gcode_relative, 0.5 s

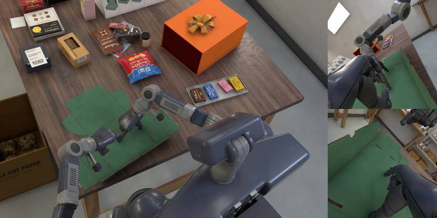R 530 -44 12, 1 2 -100, -6 100 2, 70, tips 15 -12 122, 15 103 124, 6 43 75, -10 40 66, -21 39 60. L 467 79 126, 5 -38 -93, -10 92 -38, 29, tips 16 -16 107, 16 -78 107, 6 -43 75, -10 -40 66, -21 -39 59. Base. Camera -179 476 1496, 41 -41 -82, -60 -80 10

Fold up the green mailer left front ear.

T1 G91 G1 X-0.6 Y0.3 Z0.3 A0.0 B0.0 C0.0 S55.0
T2 G91 G1 X-92.1 Y24.5 Z18.0 A-2.0 B-0.1 C1.5 S28.7
